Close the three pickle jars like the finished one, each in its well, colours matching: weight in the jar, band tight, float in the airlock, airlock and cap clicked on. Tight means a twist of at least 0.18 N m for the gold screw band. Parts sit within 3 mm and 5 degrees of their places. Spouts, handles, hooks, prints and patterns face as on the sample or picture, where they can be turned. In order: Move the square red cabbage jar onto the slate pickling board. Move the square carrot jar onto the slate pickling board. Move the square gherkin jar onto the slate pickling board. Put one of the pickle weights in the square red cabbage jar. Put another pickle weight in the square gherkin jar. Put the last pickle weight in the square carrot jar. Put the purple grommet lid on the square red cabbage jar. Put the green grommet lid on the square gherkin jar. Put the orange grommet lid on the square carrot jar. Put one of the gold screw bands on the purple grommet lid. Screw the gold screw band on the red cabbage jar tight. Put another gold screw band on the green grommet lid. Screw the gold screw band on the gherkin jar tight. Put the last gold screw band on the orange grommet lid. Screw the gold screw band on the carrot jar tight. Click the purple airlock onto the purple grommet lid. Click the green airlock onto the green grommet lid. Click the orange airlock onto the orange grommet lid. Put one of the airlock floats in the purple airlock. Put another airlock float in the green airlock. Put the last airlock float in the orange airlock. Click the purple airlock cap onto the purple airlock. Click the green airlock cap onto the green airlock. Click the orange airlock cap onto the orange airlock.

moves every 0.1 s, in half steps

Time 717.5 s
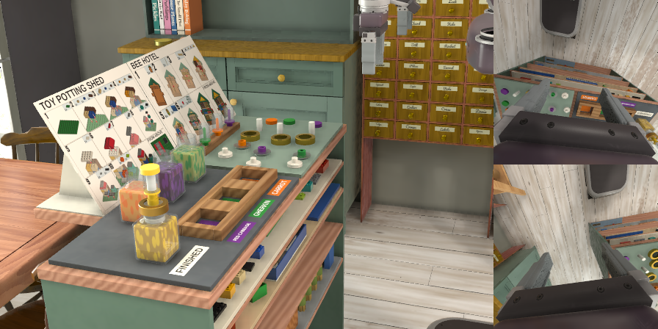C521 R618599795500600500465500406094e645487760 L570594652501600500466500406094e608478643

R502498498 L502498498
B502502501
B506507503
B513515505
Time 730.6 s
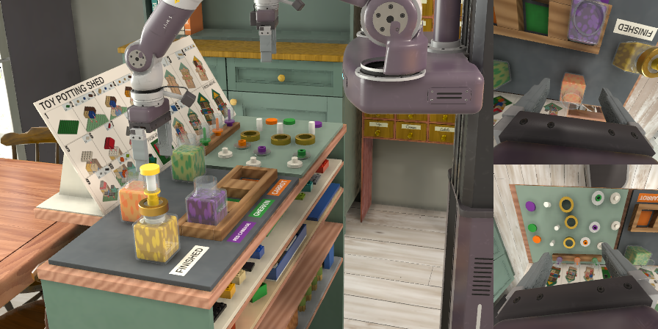C521 R510599722500600500485500401094e543487694 L445629599501600500465500406094e493522588

L431500525
L450510516
L473514509
hold
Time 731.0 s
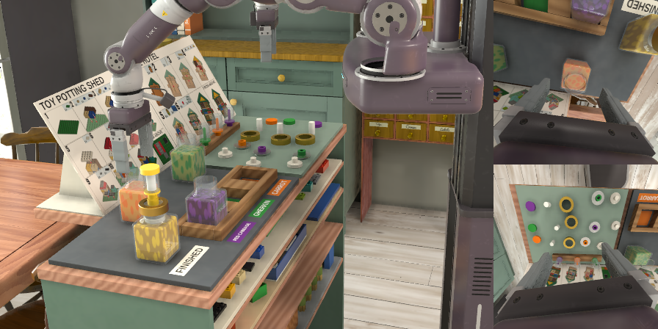C521 R510599722500600500485500401094e543487694 L433631604501600500465500406094e489533590

hold
hold
L502498498500500502500
hold
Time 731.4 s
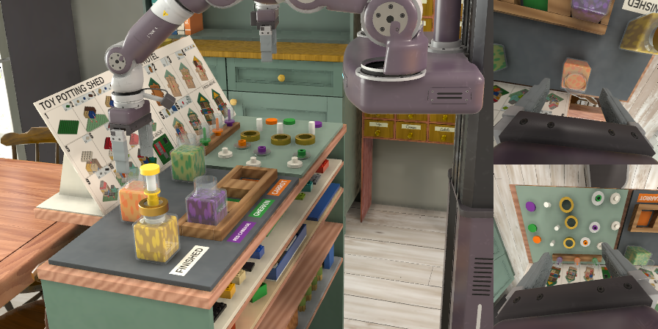C521 R510599722500600500485500401094e543487694 L434631603500600500465500406094e489533590

hold
hold
hold
L502524498
L502552498
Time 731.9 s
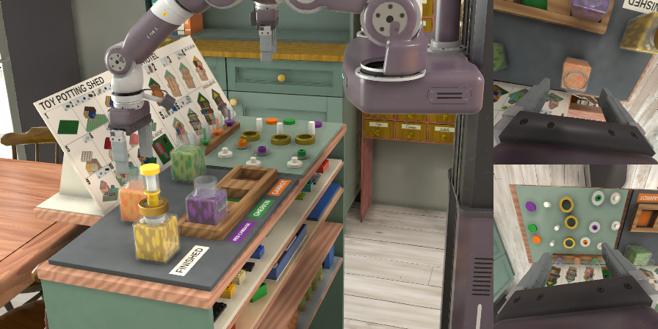C521 R510599722500600500485500401094e543487694 L433632604500600500465500406094e489534590

L502570498
L500574500
L500566500
L502550500
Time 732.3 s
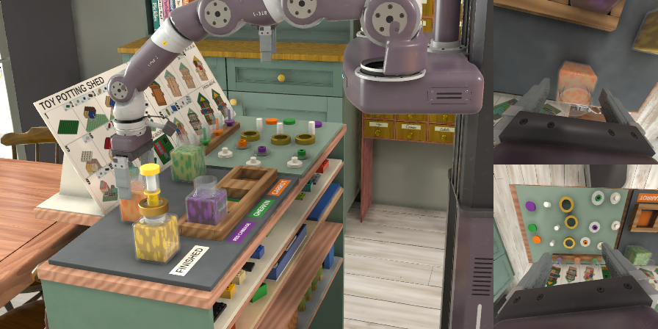C521 R510599722500600500485500401094e543487694 L433646604501600500465500406094e488548590

L504530500
L502512498
hold
L502498498
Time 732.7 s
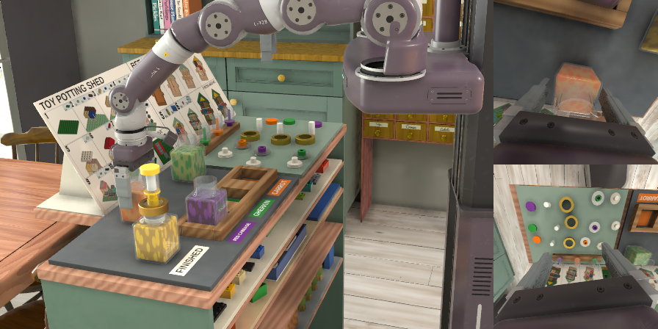C521 R510599722500600500485500401094e543487694 L433651604500600500465500406094e488552590

hold
L502498500500500500466
hold
hold
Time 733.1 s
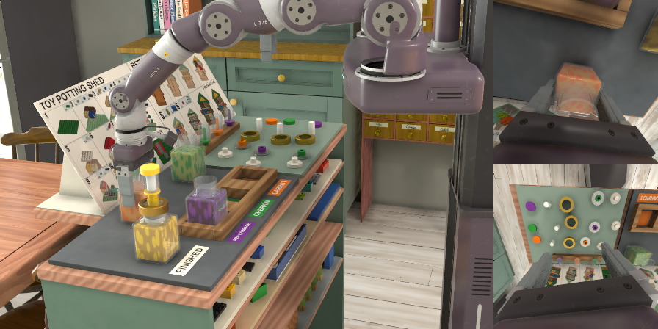C521 R510599722500600500485500401094e543487694 L433651604500600500465500406074e488552590

hold
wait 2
L504484498
L508468501
L528454517
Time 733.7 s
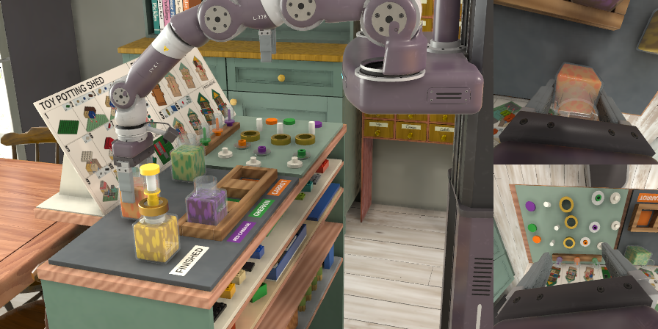C521 R510599722500600500485500401094e543487694 L434648604500600500465500406074e488549590

L557450537
L575458551
L584470558
L588482560
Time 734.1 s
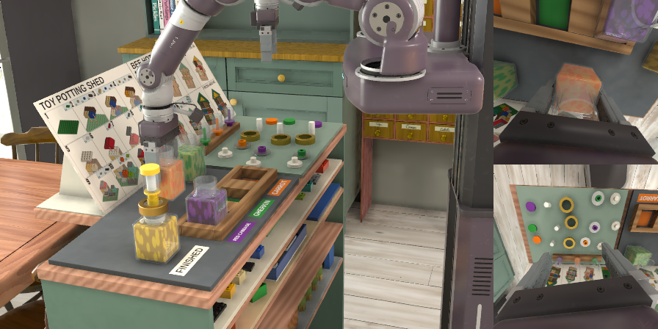C521 R510599722500600500485500401094e544487694 L449641615499600500465499406074e493533597

L586486560
L584488558
L586490558
L588492560
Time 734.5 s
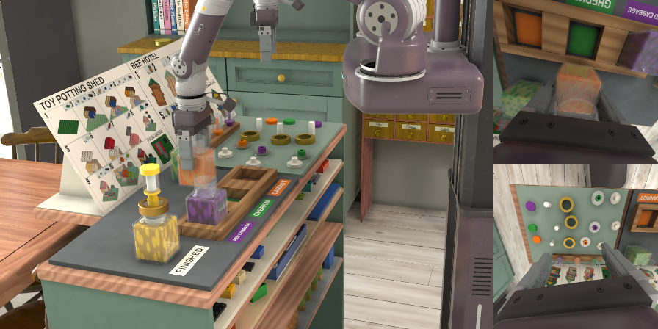C521 R510599722500600500485500401094e543487694 L466640627500600499465499406074e500525607

Re498504500 L588494560e536478550
L588494562502500500500e540480549
L588494562e544486549
L582494556e546490545
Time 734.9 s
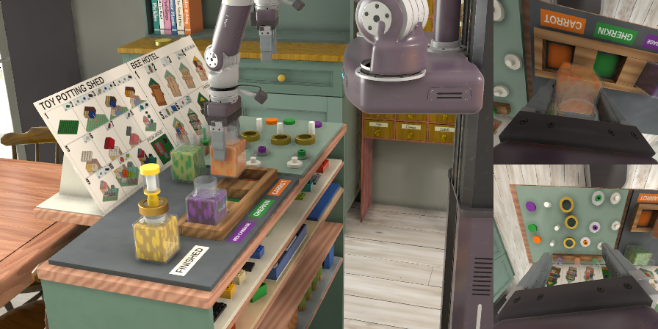C521 R510599722500600500485500401094e544488693 L484639640499600500465500406074e509521617

L577498551e541496541
L557506539e528508533
L537514524e517514524
L517510510e506514513
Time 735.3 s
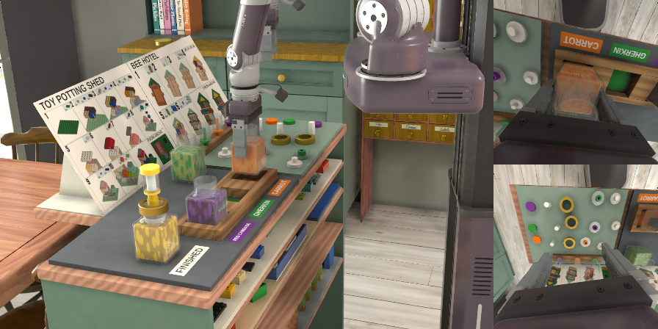C521 R510599723500600500485500401094e544488693 L494642647500600500465500406074e516521624

Le500504504
hold
hold
hold
hold
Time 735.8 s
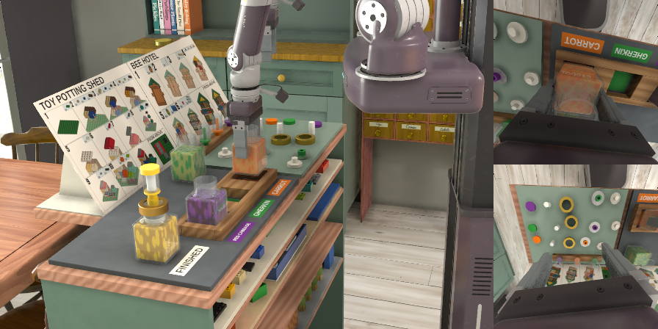C521 R510599722500600500485500401094e544487693 L494642648500600500465500406074e516522624

hold
L502502498
L500510496
L500520496
L500526498
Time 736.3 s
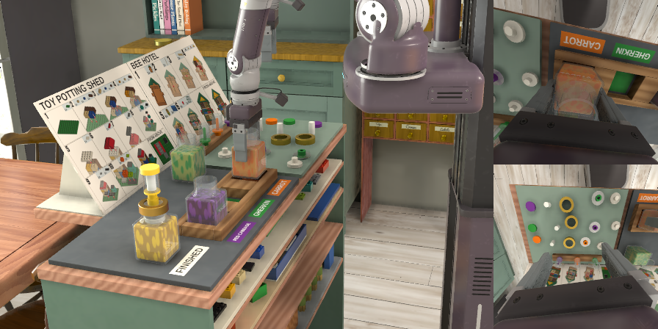C521 R510599722500600500485500401094e544487693 L494645648500600500465500406074e516524625

L502532498
L502528498
L504516498
hold
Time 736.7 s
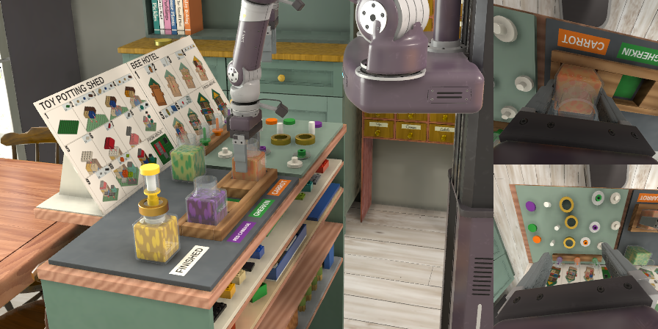C521 R510599722500600500485500401094e544487693 L494651648500600500465500406074e514530626

hold
hold
hold
L502500498500498500520
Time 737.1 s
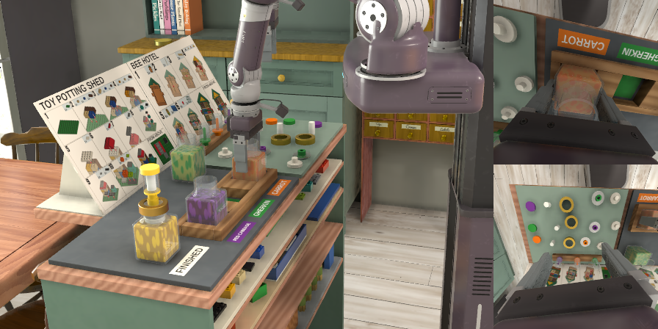C521 R510599722500600500485500401094e544487693 L494651648500600500465500406079e515530626

hold
hold
hold
R499498494 L502492498
R485506480500502500500 L502464498
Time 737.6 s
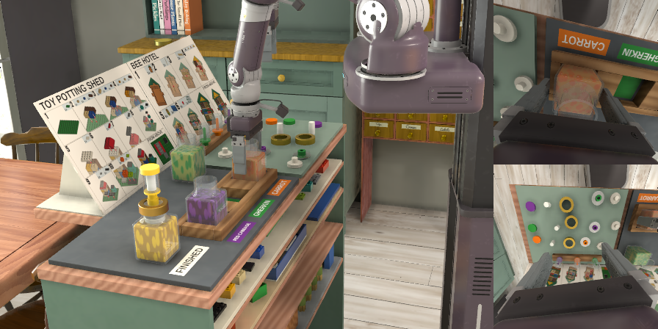C521 R510599722500600500485500401094e543488693 L494651648500600500466500406094e515529626

R471514461500506500500 L502434498
R455522443500506500500 L502418498
R443528430500506500500 L501418490
R436532425500506500500 L495426462500502498500
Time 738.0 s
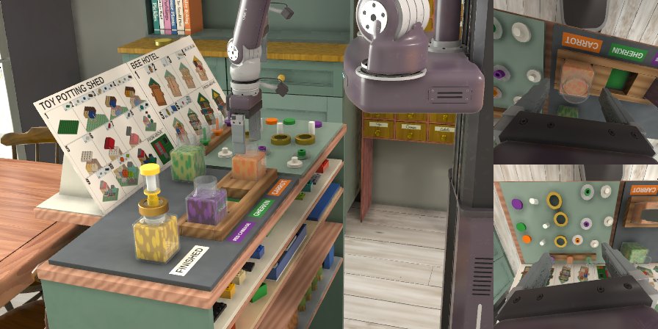C521 R503603714500600500481500402094e536491690 L494638648499600500466500406094e517517622

R434532423500506502500 L487438429
R434532422500506502500 L482454405500504500500
R434532422500506502500 L479462394
R434532423498506502500 L479466392498504500500
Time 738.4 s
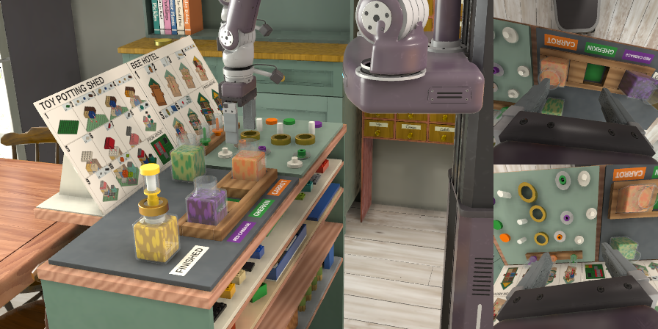C521 R487611697501600501476501403094e525497682 L490625630499600501463501407094e516505610

R434532423498506502500 L481466392
R436532425498506502500 L481468392498504500500
R436532425500506502500 L481468392
R434532423500506502500 L481468392498504500500
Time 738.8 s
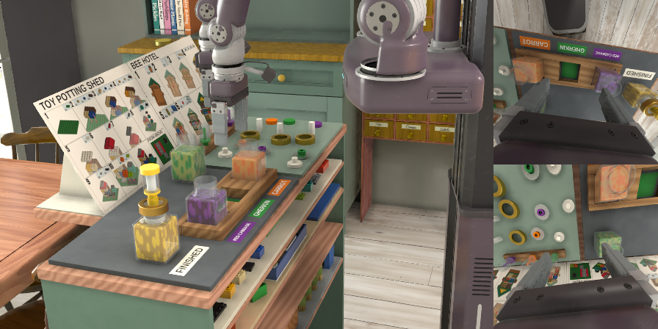C521 R473618682501600500472501404094e515506674 L486619609500600501461501408094e514498595

R434534423498506502500 L478466390
R437534427498506502500 L478466390498504498500
R441534433498506502500 L478466390
R455534449500506502500 L480466390498504500500
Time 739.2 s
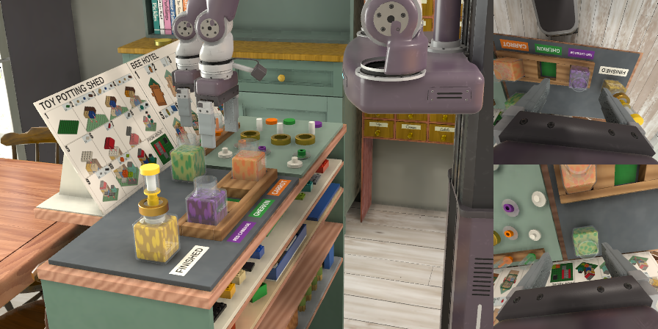C521 R459626667501600500467500405094e507518665 L481612586500600501459501409094e514492580

R474530467500506502500 L481466392
R488518485 L481466394496502500500
L481466394496502500500
L479466394498504500500
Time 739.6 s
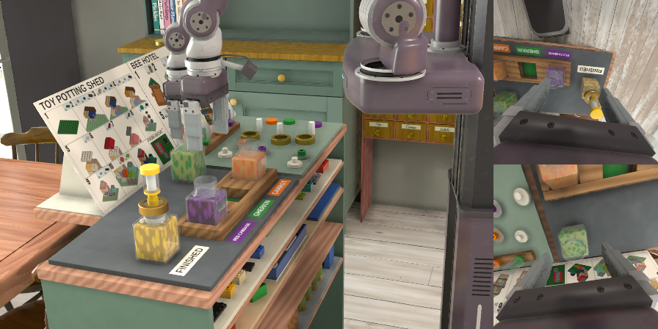C521 R456630662500600500465501406094e505524662 L477605564500600501457501410094e516489567

L479466392498504500500
L481468394498504500500
L479466394
L482470405496504500500
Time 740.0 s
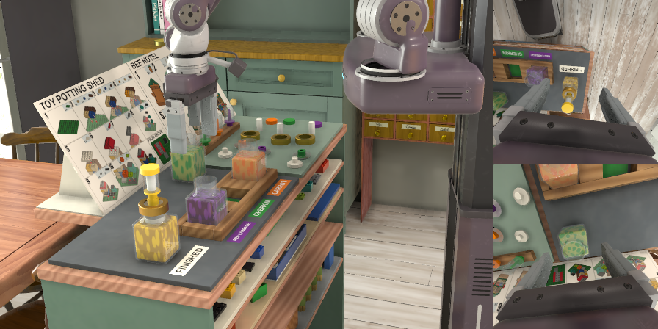C521 R456630662500600500465500406094e505524662 L472599543500600501454501411094e517489556

L486476423
R502498502 L493484457498502500500
hold
L502498500
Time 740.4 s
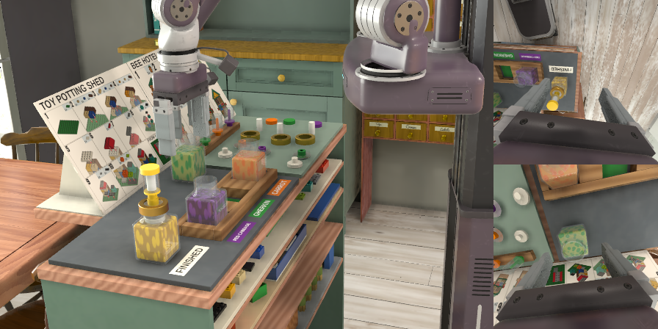C521 R455630662500600500465500406094e505524662 L470595532500600501453501412094e517489551

hold
hold
hold
R504498501
R504496501 L504496503
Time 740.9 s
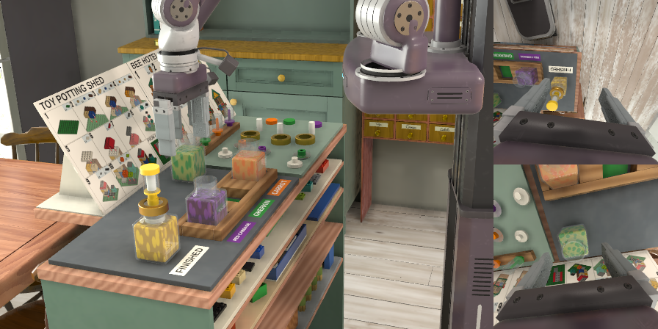C521 R456630662500600500465500406094e505524662 L470596532500600500453500412094e517489551

hold
L502498504
hold
hold
hold
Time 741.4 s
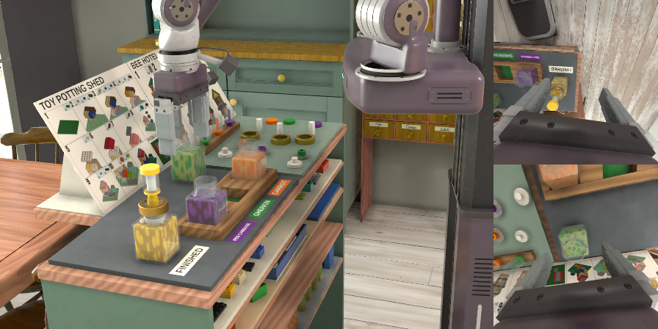C521 R456630662500600500465500406094e505523662 L470596532500600500453500412094e517489551

hold
hold
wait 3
R482496498
R457496495
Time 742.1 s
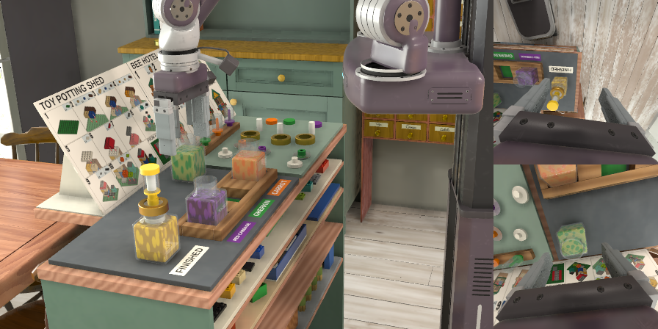C521 R454630662500600500465500406094e505524662 L470595532500600500453500412094e517489551

R432494490498498500500
R418494488
R430494488e475568493 Le498504500
R465496494
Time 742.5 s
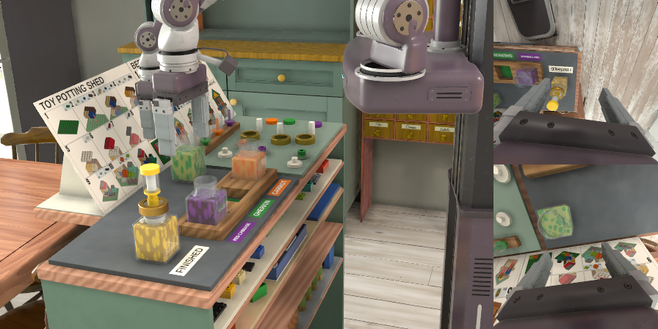C521 R438629660501600500466500406094e500537661 L470596532500600500453500412094e517489552

hold
hold
hold
hold
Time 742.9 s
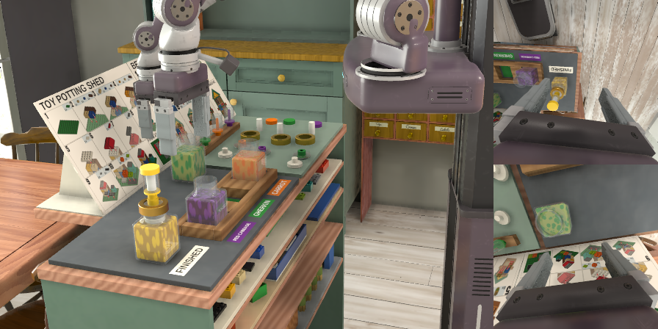C521 R438628660500600500466500406094e499538661 L470595532500600500453500412094e518489552

hold
R523496507
R546492512500502500500
R567490518
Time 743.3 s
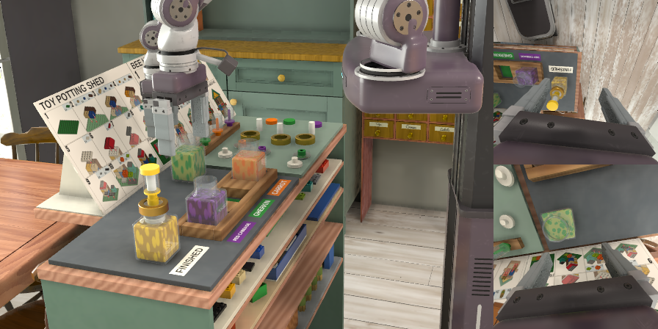C521 R443628661500600500465500406094e500532662 L470596532500600500453500412094e518489552

R575492519500502500500
R562500516
R544510511500502498500
R521510505
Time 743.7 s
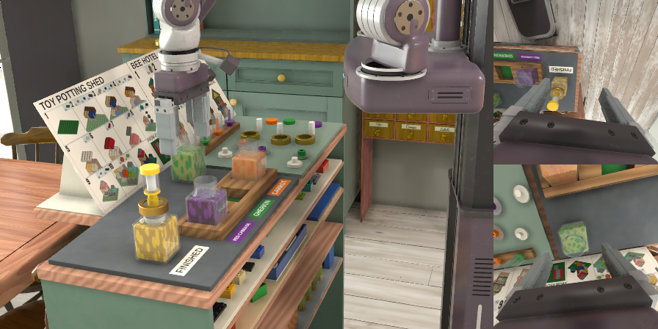C521 R455629663500600499464499407094e504522663 L470595532500600500453500412094e517490552

R508504503
hold
hold
hold
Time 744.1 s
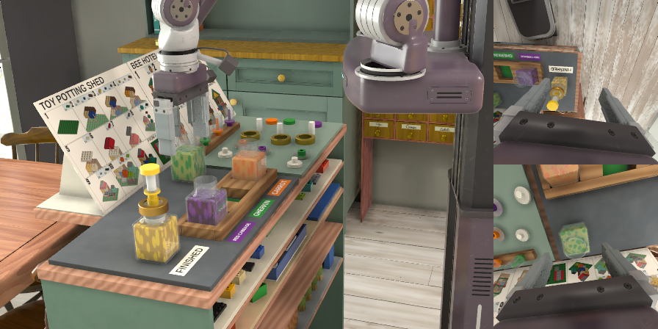C521 R455629664500600500464500407094e504522663 L470596532500600500453500412094e517489552

hold
hold
hold
R502524502
R502550502
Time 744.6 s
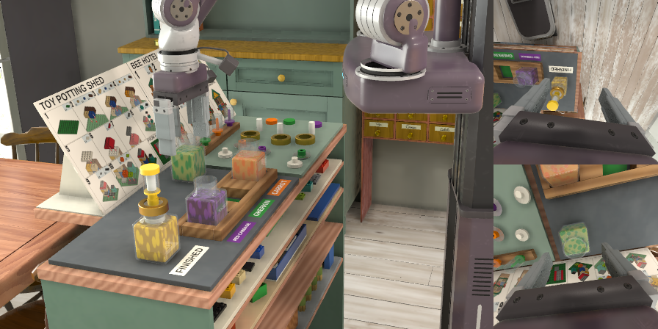C521 R455631664500600500464500407094e503524663 L470596532500600500453500412094e517489552

R504570501
R502574502
R502566502
R504550501
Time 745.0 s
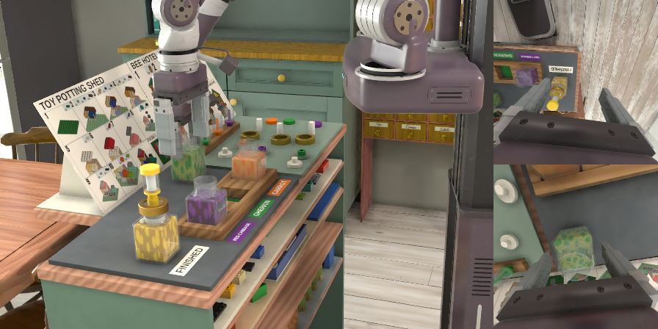C521 R455645664501600500464500407094e500536663 L470596532500600500453500412094e518489552

R502528502
R502510502
hold
hold
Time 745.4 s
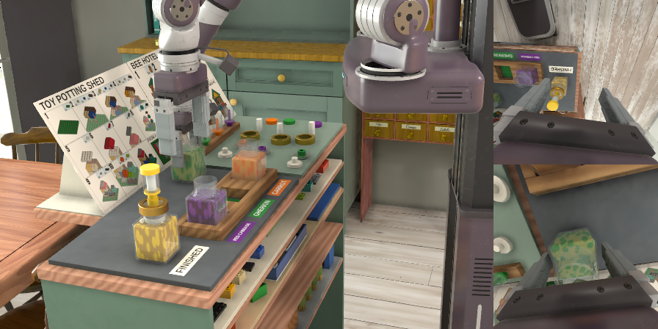C521 R455650664500600500464500407094e500539663 L470596532500600500453500412094e518489552

R502498502500500500466
hold
hold
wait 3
R502484500
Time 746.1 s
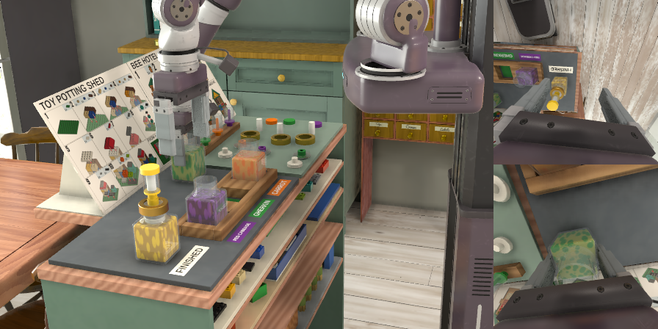C521 R455650664500600500464500407074e500539664 L470596532500600500453500412094e518489552

R506466497
R514444480500500502500
R529430460
R539426443
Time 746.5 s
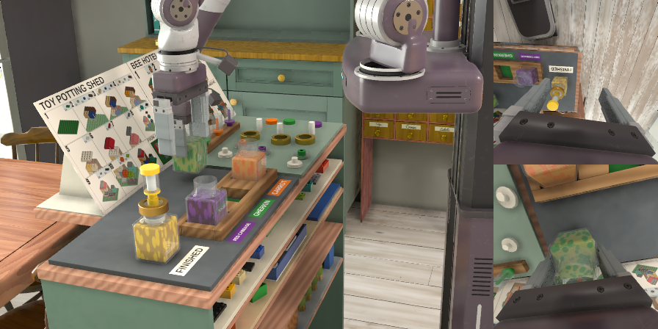C521 R457641660500600500464500407074e502529661 L470596533500600500453500412094e518489552

R546430432
R547440428
R547446426
R551462423
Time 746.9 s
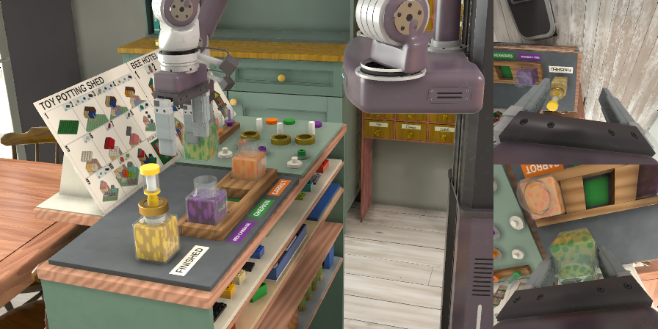C521 R467628645499600500464500407074e508515651 L470596532500600500453500412094e518489552

R555478421
R554502419
R551526423
R544548434
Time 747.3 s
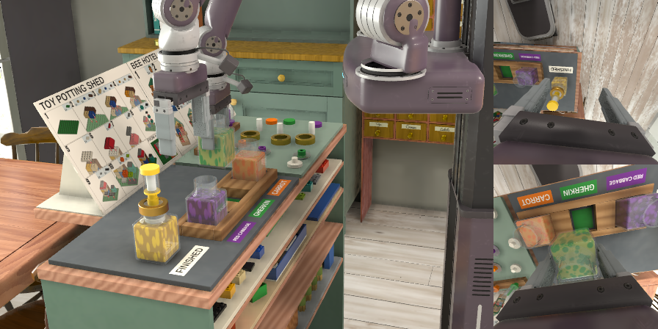C521 R477629628500600500464500407074e513513640 L470596532500600500453500412094e517489552

R538558449
R524552467
R514538482
R507520493500498500500
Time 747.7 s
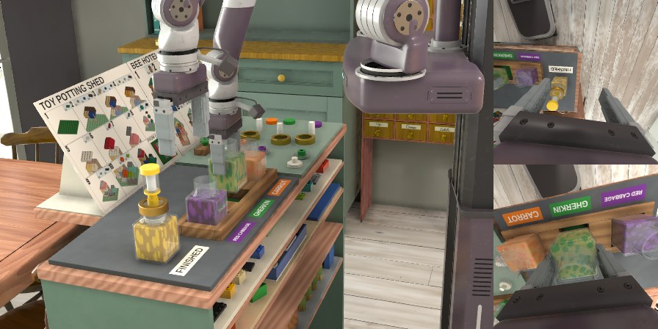C521 R482640620500600500464500407074e512521633 L470596532500600500453500412094e517489552

hold
hold
hold
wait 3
R504500501500502500500
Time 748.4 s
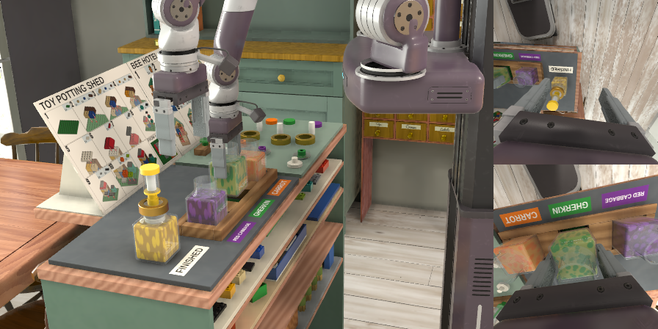C521 R482641619500600500465500406074e512522633 L470596532500600500453500412094e517489552

R504508503
R504518501
R502526502
R502530502
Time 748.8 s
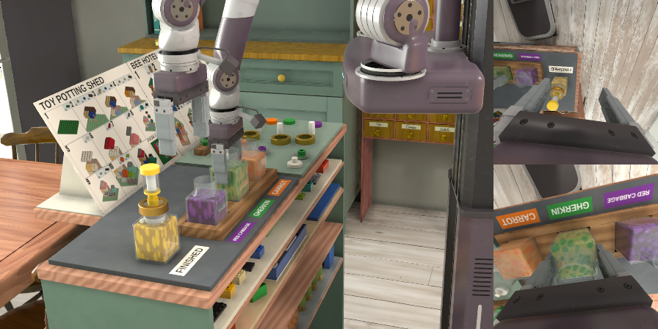C521 R482645619500600500464500407074e511526632 L470596532500600500453500412094e517489552

R502530502
R502516502
hold
hold
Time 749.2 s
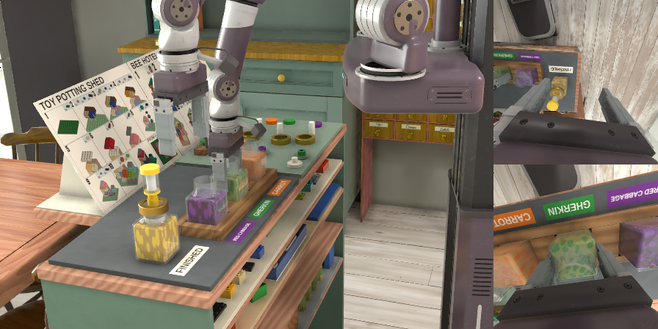C521 R482650620500600500464500407074e510530632 L470596532500600500453500412094e517489552

R502500502500502500520
hold
R502500502500500500500
hold
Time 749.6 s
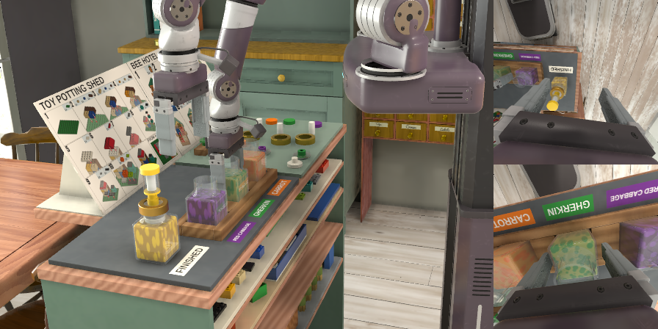C521 R482650620500600500463500407094e510530632 L470596532500600500453500412094e517489552

R502480502
R502448502
R502424502
R504416501
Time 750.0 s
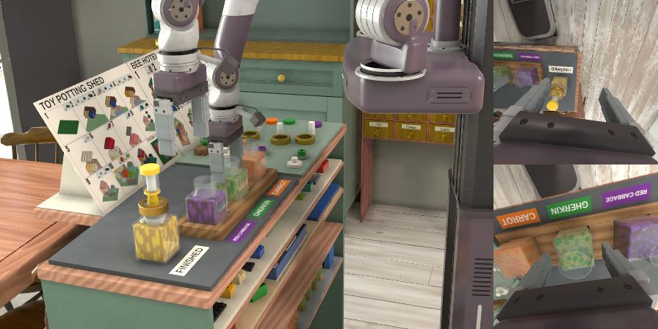C521 R482643620500600500463500407094e512522633 L470596532500600500453500412094e517489552

R514426518500500500460
R534448546500500500460
R551472570500500500460
R558488581500500498475
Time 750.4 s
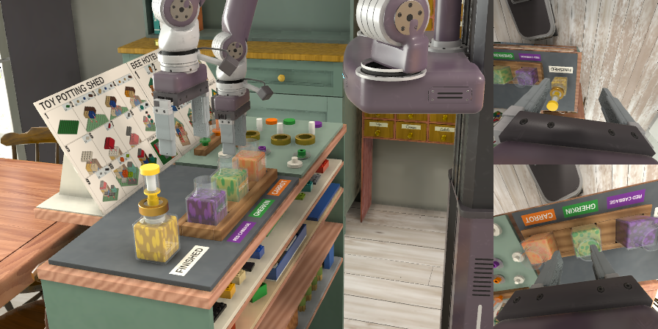C521 R486630625499600499464499407053e517510639 L470596532500600500453500412094e517490552

R561496587
R565500589
R565500587
R565500587
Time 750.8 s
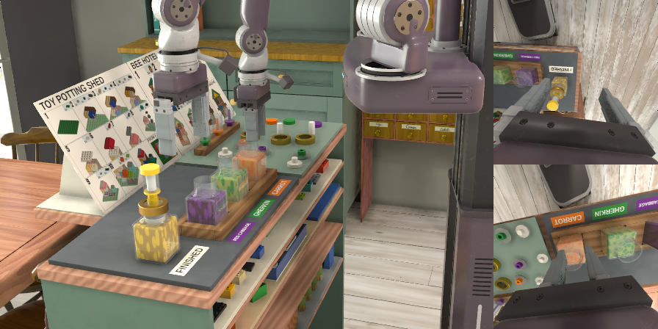C521 R499630643500600499464499407036e518505649 L470596532500600500453500412094e517490552

R563504585
R561514583502500500500e509506559 Le498498500
R558526579
R557544574
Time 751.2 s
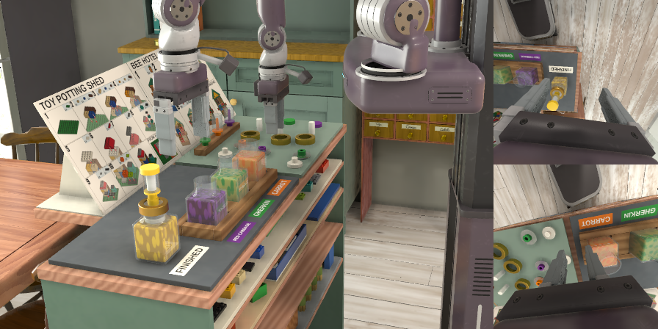C521 R512632662500600500464500407036e520506662 L470596532500600500453500412094e517489551

R555558568
R548566563500500500500
R539564552
R526554535
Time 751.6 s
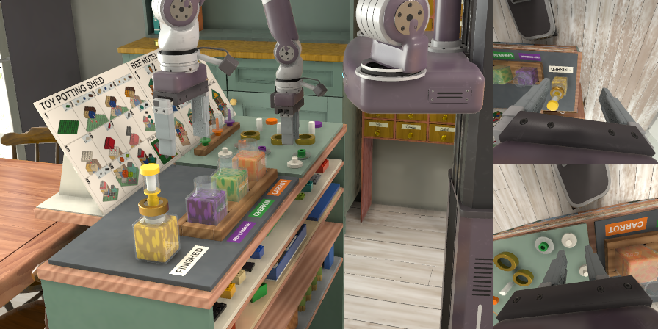C521 R521643673500600499464499407036e516518676 L470596532500600500453500412094e517489551

R517540520
R509520509
hold
hold
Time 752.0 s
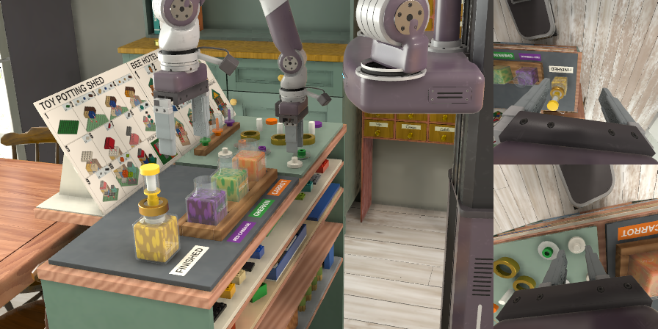C521 R524650677500600500464500407036e514524679 L470595532500600500453500412094e517489551

hold
hold
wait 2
R500512498
R500526498
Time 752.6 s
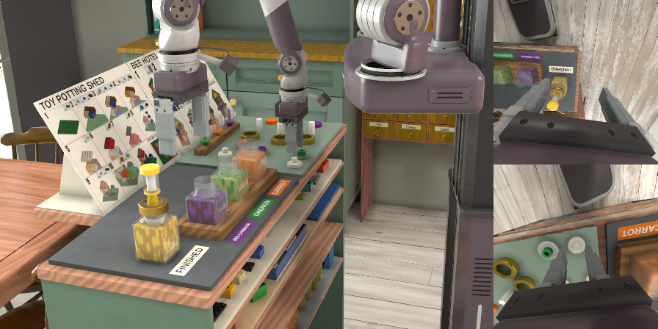C521 R524650677500600500464500407036e514525679 L470596533500600500453500412094e517489551

R500530498
R502524500
R502516500
hold
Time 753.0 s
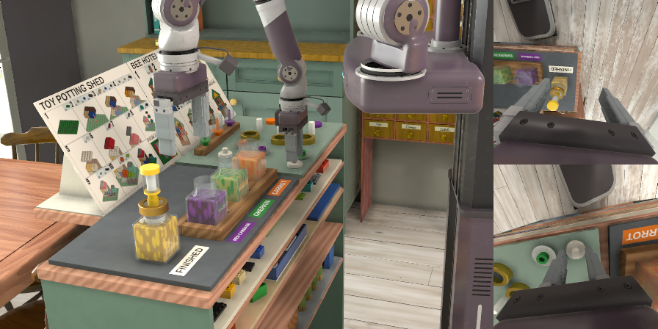C521 R523656676500600500464500407036e513531679 L470596532500600500453500412094e517489551

R502502500
hold
R502500502500500500473
R502498502
